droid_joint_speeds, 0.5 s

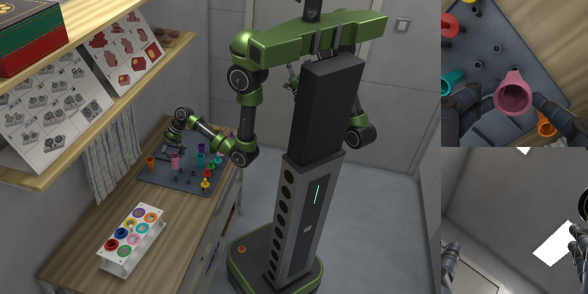R joints 0 -44 132 1 40 -1, 303 -221 1352, 19 -1 98, -98 1 19, 126, tips 0 -75 146, 12 74 147, -12 74 147. L joints 23 -7 114 -34 -87 -121, 388 420 950, 0 -1 -100, 6 100 -1, 39, tips 0 28 145, 12 -28 147, -12 -29 147. Torso joints 747. Base. Camera -906 925 2122, 67 -40 -63, -51 -86 1

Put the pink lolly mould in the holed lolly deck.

[0.00, 0.00, 0.00, 0.00, 0.00, 0.00, 0.00, 0.000, 0.000, 0.000, 0.000, 0.000, 0.000, 0.000, 0.000, 0.000, 0.68, -0.01, 0.11, 0.19, 0.14, -0.43, 0.81, 0.000, 0.000, 0.000, 0.000, 0.000, 0.000, 0.000, 0.000, 0.000, 0.000, 0.000, 0.000, 0.000]
